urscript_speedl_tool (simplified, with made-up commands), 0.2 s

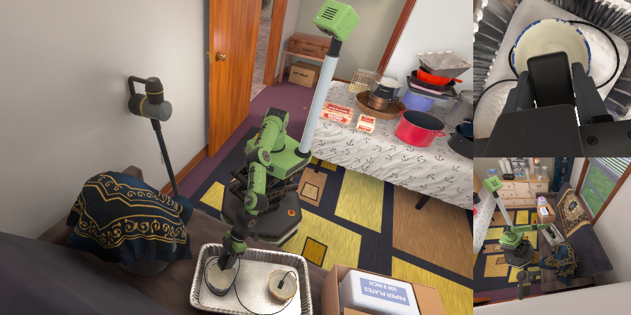R 30 1010 540, -31 89 -34, -51 14 85, 43. Camera 1133, 5 64 77, 100 -7 0

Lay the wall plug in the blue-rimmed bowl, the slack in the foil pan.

speedl(in_tool([-0.025, 0.005, 0.102, -0.14, 0.16, -0.04]), a=5)
rq_move(165)
